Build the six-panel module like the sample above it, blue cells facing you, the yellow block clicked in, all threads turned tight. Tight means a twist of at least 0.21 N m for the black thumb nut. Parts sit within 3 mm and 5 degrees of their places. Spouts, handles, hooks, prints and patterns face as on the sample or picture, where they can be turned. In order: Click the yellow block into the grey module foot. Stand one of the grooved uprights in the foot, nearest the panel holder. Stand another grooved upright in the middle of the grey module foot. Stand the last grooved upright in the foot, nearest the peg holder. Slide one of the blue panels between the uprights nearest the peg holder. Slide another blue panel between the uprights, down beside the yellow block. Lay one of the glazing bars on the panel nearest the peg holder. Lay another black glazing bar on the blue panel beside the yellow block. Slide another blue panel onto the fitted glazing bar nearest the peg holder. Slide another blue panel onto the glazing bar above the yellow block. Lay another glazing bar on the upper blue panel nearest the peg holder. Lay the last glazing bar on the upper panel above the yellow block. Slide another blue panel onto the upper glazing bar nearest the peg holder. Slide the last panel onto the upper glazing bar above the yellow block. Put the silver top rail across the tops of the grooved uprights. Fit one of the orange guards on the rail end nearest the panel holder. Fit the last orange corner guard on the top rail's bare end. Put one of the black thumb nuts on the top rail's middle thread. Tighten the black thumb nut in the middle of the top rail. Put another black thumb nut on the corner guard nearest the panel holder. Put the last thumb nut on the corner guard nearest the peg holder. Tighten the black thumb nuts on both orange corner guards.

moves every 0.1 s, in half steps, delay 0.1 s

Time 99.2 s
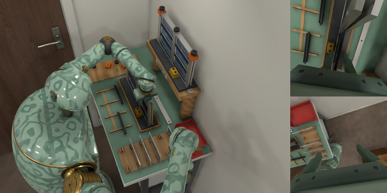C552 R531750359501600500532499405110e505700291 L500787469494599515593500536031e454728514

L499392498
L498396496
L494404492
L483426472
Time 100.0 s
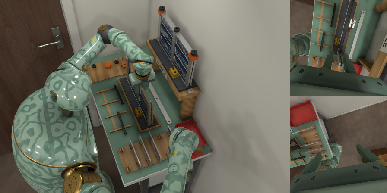C552 R531750359501600500532499405110e505700291 L495756457494599515593500536031e460712506

L520528408501500502500
L536532409
L543536410502500499500
L546536411
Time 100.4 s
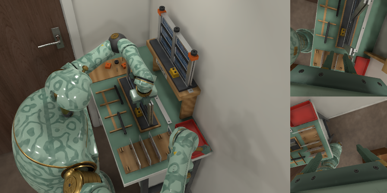C552 R531750359501600500532499405110e505700291 L500762437493598517593500536031e474716491

L546536411500500500500
L546540416
L541548425500500500500
L532562444
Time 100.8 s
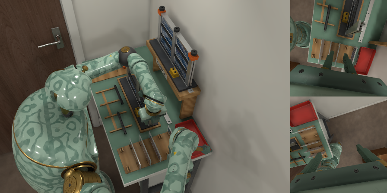C552 R531750359501600500532499405110e505700291 L509770419492598518593501536031e483720473

L522576462
L511588482
L504590494
L500574500
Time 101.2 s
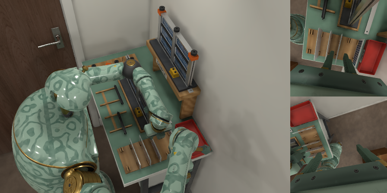C552 R531750359501600500532499405110e505700291 L513787412492598518593500536031e486732467

L500546500
L501522502
hold
hold
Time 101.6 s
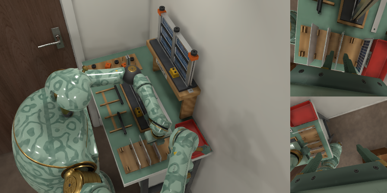C552 R531750359501600500532499405110e505700291 L513796412493598518593500536031e485736467

hold
hold
L500512500
L500526500
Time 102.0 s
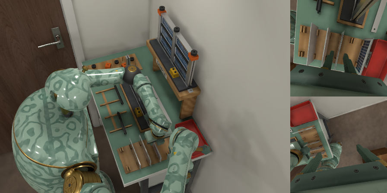C552 R531750359501600500532499405110e505700291 L513797412493598518593500536031e485737467

L500534500
L501534502
L501528502
L498518501
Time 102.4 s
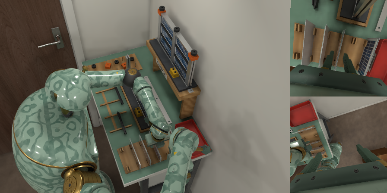C552 R531750359501600500532499405110e505700291 L513803413493598518593500536031e485740467

hold
hold
L500500500500500500470
hold
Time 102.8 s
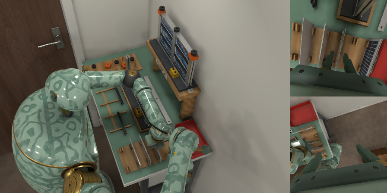C552 R531750359501600500532499405110e505700291 L513805413493598518593500536022e485742467

hold
hold
L498494501
L494470507
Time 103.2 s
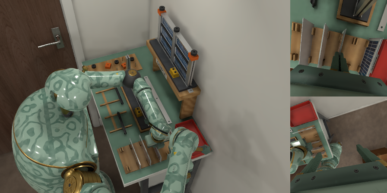C552 R531750359501600500532499405110e505700291 L513804413493598518593500536003e485742467

L489442518
L477432546
L467436572
L460438586e467466587
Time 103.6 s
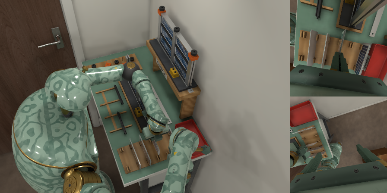C552 R531750359501600500532500405110e505700291 L509792421494598518593500536003e482734477

L458440587
L458440587
L458438587
L458438587
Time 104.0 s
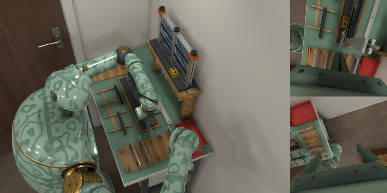C552 R531750359501600500532500405110e505700291 L501779440493598517593500536003e473726495

L458438587
L458440587
L458438587
L458438587
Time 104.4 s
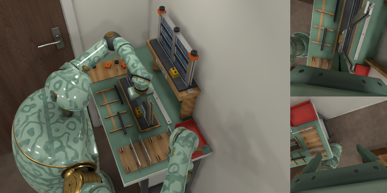C552 R531750359501600500532500405110e505700291 L492766458493598517593500536003e458717509

L458438587
L458440587
L461442588
L469448593
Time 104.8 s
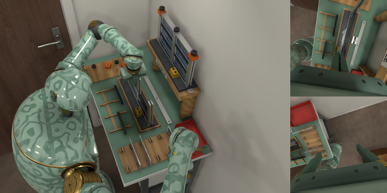C552 R531750359501600500532499405110e505700291 L484754476493598517593500536003e439710519

L482458596
L499474599
L512488604
L518502599
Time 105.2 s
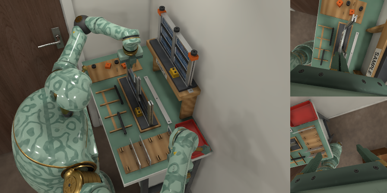C552 R531750359501600500532499405110e505700291 L483748497492598517593501536003e426708523

L517512587
L510510552
hold
hold
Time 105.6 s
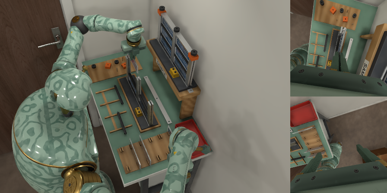C552 R531750359501600500532499405110e505700291 L485750509492598517593501536003e423709524

hold
hold
L500506500
L500514500
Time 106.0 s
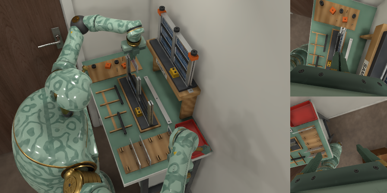C552 R531750359501600500532499405110e505700291 L485750509492598518593501536003e423710524

L499524503
L499530503
L498528501
L498520501
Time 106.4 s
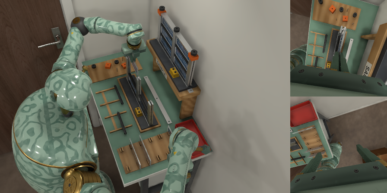C552 R531750359501600500532499405110e505700291 L485756509492598518593501536003e423713525

L498512501
L498508501
hold
L499500498
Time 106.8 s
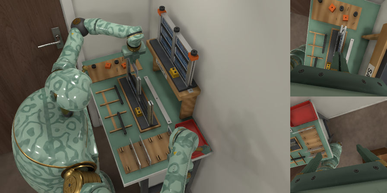C552 R531750359501600500532499405110e505700291 L485758509492598518593501536003e422714525

hold
hold
hold
L500516500
L500536500
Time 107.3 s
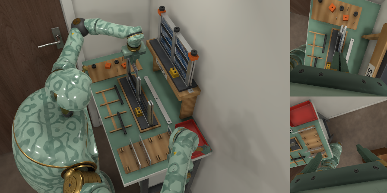C552 R531750359501600500532499405110e505700291 L485758509492598518593501536003e422714525

L498562501
L498578501
L497588499
L499584498
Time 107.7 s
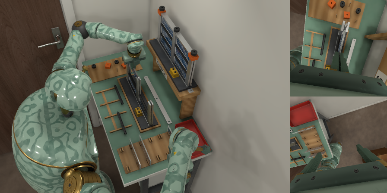C552 R531750359501600500532499405110e505700291 L485773509492598518593501536003e422721526

L499568498
L499546498
L498526501
L498512501
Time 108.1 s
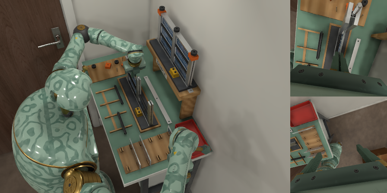C552 R531750359501600500532499405110e505700291 L485786509492598518593501536003e422726526

hold
hold
hold
L500500500500500500528
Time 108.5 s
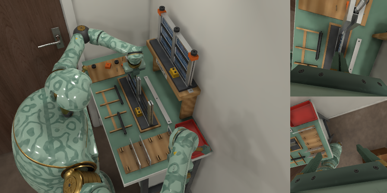C552 R531750359501600500532499405110e505700291 L485787509492598518593501536003e422726527

hold
hold
hold
L497486499
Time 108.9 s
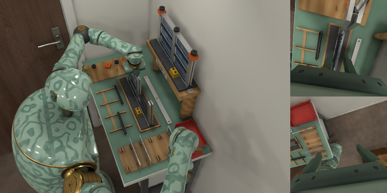C552 R531750359501600500532499405110e505700291 L485787509492598518593501536031e422726527

L499466498
L500436500e501470497
L500408500e500456496
L498396495
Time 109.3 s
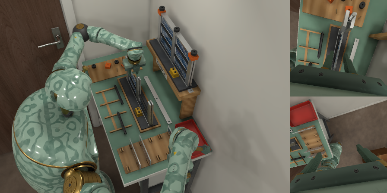C552 R531750359501600500532499405110e505700291 L485774509492598518593501536031e422721526

L496400486
L492418468
L486444445
L482470420
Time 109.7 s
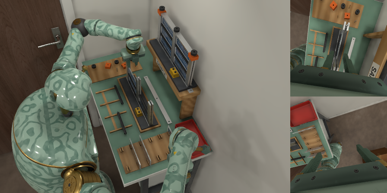C552 R531750359501600500532499405110e505700291 L484758504493598518593500536031e423714525

L480492402
L484510395
L492524394
L501536394
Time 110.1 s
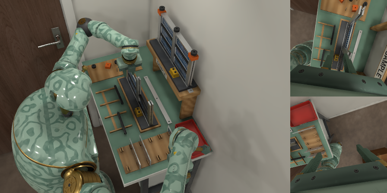C552 R531750359501600500532499405110e505700291 L481758481493598518593500536031e434712522

L505544395
L510548395
L511548397
L512548396
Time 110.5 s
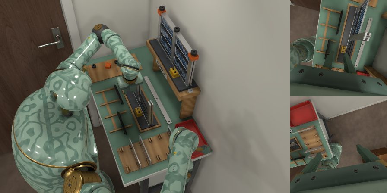C552 R531750359501600500532499405110e505700291 L482767460492598519593500536031e453718513

L512550396
L511550397
L512550394
L512548394
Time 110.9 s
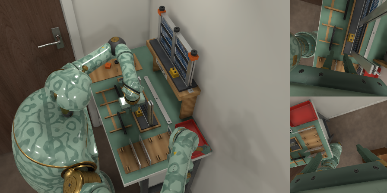C552 R531750359501600500532499405110e505700291 L485777438492598519593500536031e471726498

L512550394
L512550396
L512548396
L510550401
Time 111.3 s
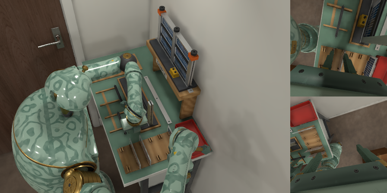C552 R531750359501600500532499405110e505700291 L488787416492598519593500536031e482734478

L510552410
L505544434
L503524468
hold
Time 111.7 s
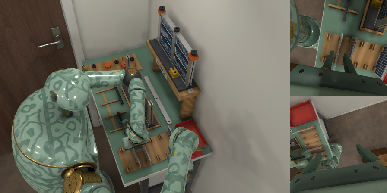C552 R531750358501600500532499405110e505700291 L489795403493598519593500536031e485740465

hold
L499500498
hold
hold
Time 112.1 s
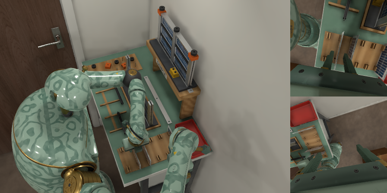C552 R531750359501600500532499405110e505700291 L489796403493598518593500536031e485740465

hold
L499512498
L499526498
L499534498
L499534498
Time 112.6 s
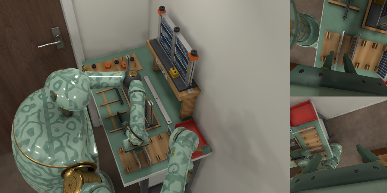C552 R531750359501600500532499405110e505700291 L489799403493598518593500536031e485743464

L499526498
L500516500
hold
L498502501
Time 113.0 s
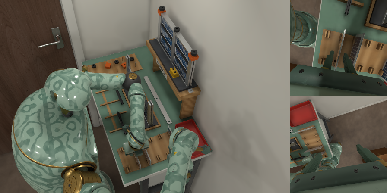C552 R531750359501600500532499405110e505700291 L489804403493598518593500536031e485745464

hold
L500500500500500500470
hold
hold
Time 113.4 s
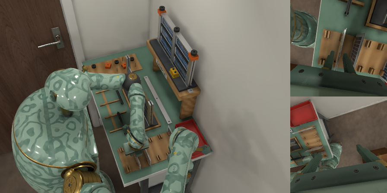C552 R531750359501600500532499405110e505700291 L489804403493598518593500536003e485746464

hold
L499482503
L499456507
L501434526
